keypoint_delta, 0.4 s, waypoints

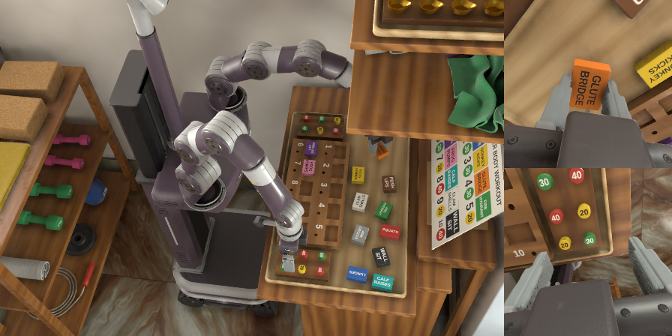R -40 1521 782, -1 100 1, -17 0 -99, 94. L 264 1595 1193, -1 100 0, -89 -1 -46, 39. Base. Camera 2443, -8 81 58, 99 10 0

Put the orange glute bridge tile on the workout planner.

R500500500 L455499443531499483468499517 B500500500
